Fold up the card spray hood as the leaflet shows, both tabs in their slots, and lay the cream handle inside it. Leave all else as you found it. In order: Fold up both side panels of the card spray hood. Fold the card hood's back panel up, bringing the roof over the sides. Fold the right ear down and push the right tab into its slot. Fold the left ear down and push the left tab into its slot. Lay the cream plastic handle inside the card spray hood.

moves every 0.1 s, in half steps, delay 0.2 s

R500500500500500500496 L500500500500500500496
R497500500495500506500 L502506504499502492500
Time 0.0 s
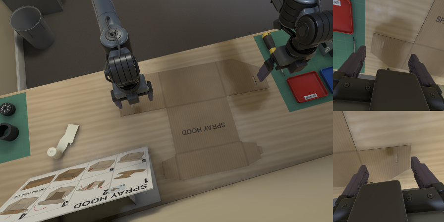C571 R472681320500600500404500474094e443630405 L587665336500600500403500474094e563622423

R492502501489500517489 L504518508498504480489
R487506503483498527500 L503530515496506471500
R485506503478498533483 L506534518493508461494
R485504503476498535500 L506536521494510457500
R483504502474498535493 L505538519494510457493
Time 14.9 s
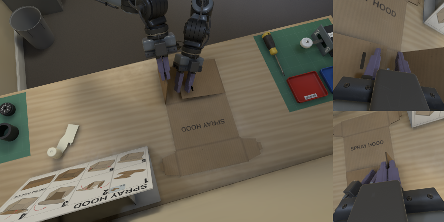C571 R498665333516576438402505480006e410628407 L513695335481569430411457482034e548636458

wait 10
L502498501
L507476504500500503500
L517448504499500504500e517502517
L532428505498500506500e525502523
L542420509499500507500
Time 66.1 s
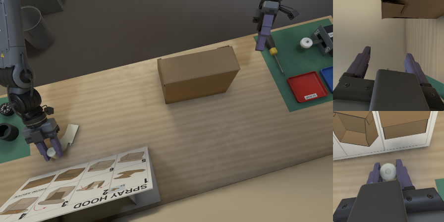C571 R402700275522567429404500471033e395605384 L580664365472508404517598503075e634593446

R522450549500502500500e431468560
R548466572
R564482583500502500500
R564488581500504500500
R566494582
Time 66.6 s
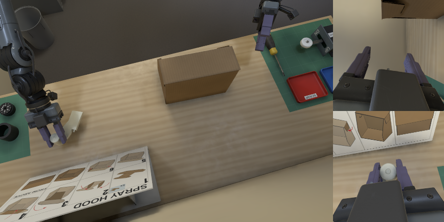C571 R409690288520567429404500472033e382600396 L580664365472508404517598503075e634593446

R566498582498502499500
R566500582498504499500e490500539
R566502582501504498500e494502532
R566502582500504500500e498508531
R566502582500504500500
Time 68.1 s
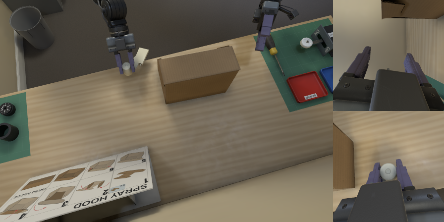C571 R463690353514567427402500482033e386614426 L580664365472508404517598503075e634593446

R584506560499504502500
R590506552500504500500e590548527
R598510535500504500500e598546516
R597510518500504500500e602540509
R582508507e585526508
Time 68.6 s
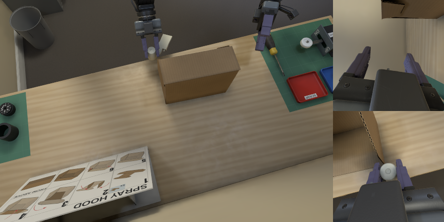C571 R485691370511567427401500485033e407628435 L580664365472508404517598503075e634593446

R558506502500502500500e563514514
R530502499e534506513
R510500501
hold
hold
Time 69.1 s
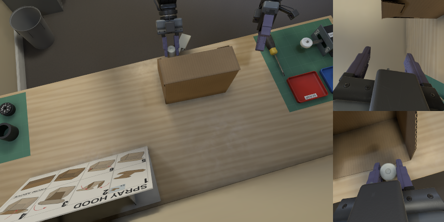C571 R504693373509567426401500488033e427634439 L580664365472508404517598503075e634593446

R513502479
R524504457
R535504438
R539506431501498498500
R539506424e532506452
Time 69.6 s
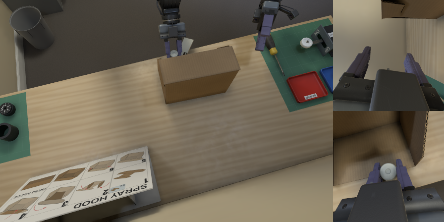C571 R508694367509567426401499488033e430635436 L580664365472508404517598503075e634593446

R534508421500498500500e533504450
R526510418e530502453
R521510423e526500458
R514510444e519498468
R509508465
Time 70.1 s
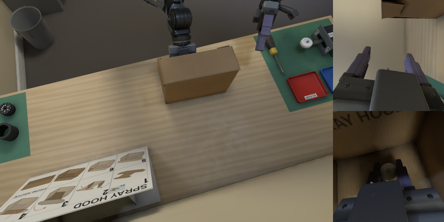C571 R517696345510566426401500487033e440636424 L580664365472508404517598503075e634593446

R502510486
R499508496
R500506500
hold
hold
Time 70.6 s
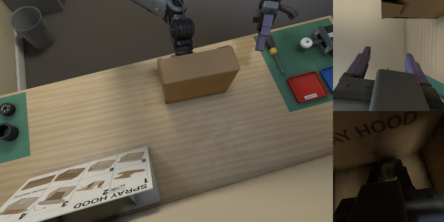C571 R518699338510567426401500487033e443636419 L580664365472508404517598503075e634593446

R500500500
hold
L500498500
hold
R500500500500500500520
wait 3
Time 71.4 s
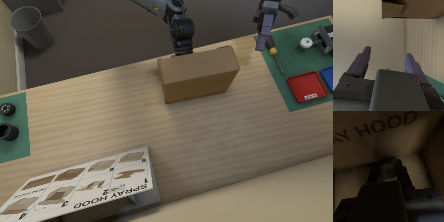C571 R518699338510567426401500487033e443636419 L580664365472508404517598503075e634593446

hold
hold
hold
R498486514
R495470534500500500504
R489460553
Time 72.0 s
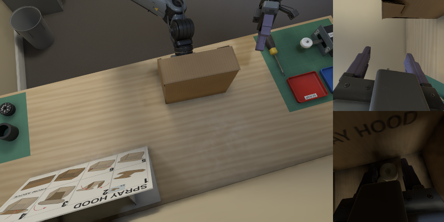C571 R518699338510567426401500487053e443636419 L580664365472508404517598503075e634593446

R482456563500500500514
R474456569
R465462571500500500512e462496534
R460468571e463494545
R457472568499502502506e469490576
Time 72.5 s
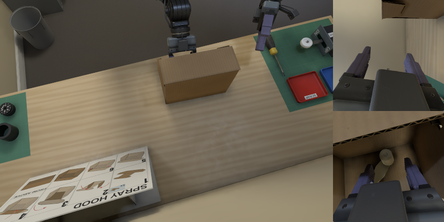C571 R514688352510567426401500486067e436636427 L580664365472508404517598503075e634593446

R465476558e479486586
R471482543e484486570
R484490522e491492541
hold
R500500500
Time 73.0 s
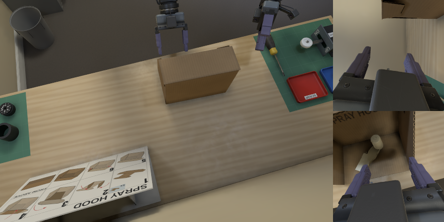C571 R505681369510567427401500487085e428633445 L580664365472508404517598503075e634592446

R500500500500500500500
R499498502
R496484518e501492530
R492464537e506482567
R492456546e509474583
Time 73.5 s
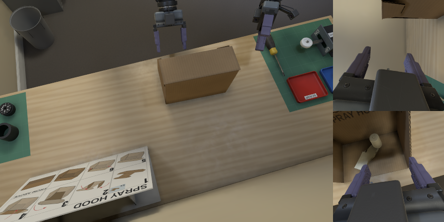C571 R504680370510567426401500487085e428633447 L580664365472508404517598503075e634593446

R492458539e510470581
R494472525e508478553
Re503492522
hold
hold
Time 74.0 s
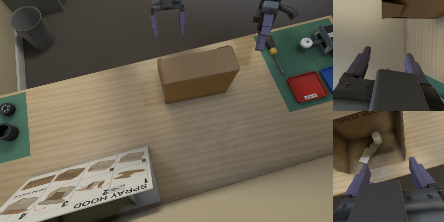C571 R502671380510567427401500487085e430627465 L580664365472508404517598503075e634592446

R500500500
hold
hold
hold
hold
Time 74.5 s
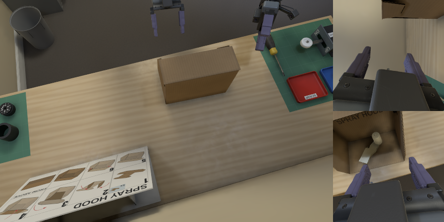C571 R502671380510567426401500487085e430627465 L580664365472508404517598503075e634593446

hold
hold
hold
hold
hold
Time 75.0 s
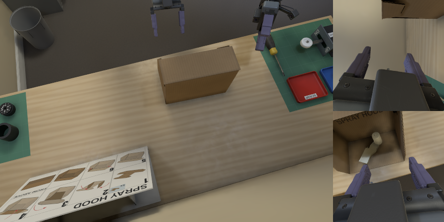C571 R502671380510567426401500487085e430627465 L580664365472508404517598503075e634593446

done
